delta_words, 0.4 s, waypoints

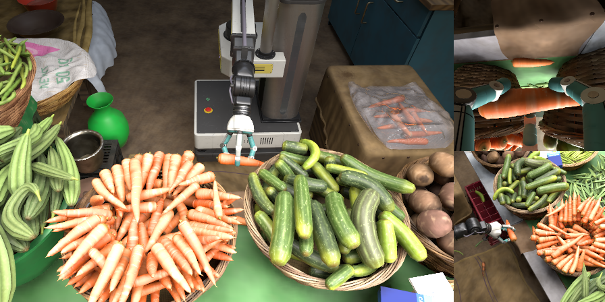R 58 847 739, -7 66 -74, 83 -37 -41, 49, tips 0 -37 147, 33 19 147, -19 12 152. Camera 991, 2 74 68, 100 -3 0

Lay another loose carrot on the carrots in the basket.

R up 110 tipnear 1 close 15t500501500i497500500m504498499
